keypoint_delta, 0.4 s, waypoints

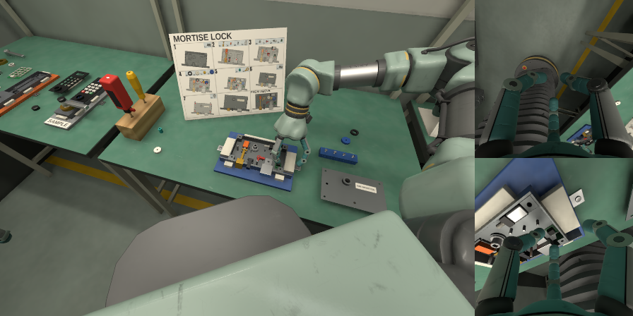R 143 484 337, -11 95 -31, 21 -28 -94, 51, tips 0 -25 151, 50 29 147, -14 9 147. L -488 369 68, 0 100 0, -59 0 81, 41, tips 0 21 147, 18 -11 147, -37 -22 146. Base. Camera 539, 0 82 57, 100 0 0

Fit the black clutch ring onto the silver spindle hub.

R500478499500502505502499497t500500501i500500500m500500500 L500500499503500498496500505t500500500i501500500m500500500 B500500500
